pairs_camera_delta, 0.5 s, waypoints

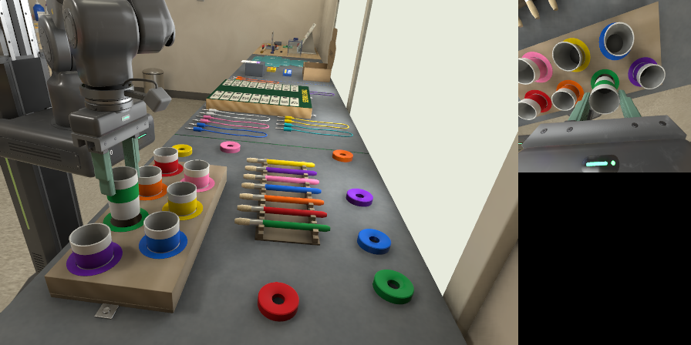R -225 10 525, -7 89 45, -29 42 -86, 51. Camera 382, 7 -89 -46

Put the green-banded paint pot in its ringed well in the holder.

position x=-2 y=+26 z=+13 grip=-4
